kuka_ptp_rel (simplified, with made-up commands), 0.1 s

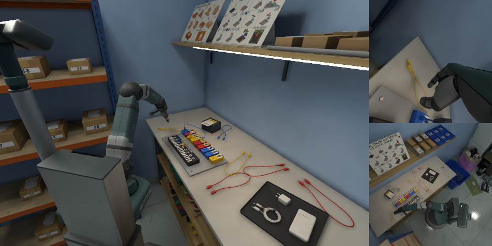R joints -3 31 91 14 -31, 723 28 154, 19 -30 -93, 89 45 4, 17, tips 15 25 124, 16 69 125, 6 44 74. Torso joints 603. Base. Camera -438 -438 742, 86 25 -45, 26 -96 -3

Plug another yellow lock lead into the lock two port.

PTP_REL {A1 -0.73, A2 4.15, A3 -7.21, A4 4.45, A5 3.56}
GRIP(16.6)
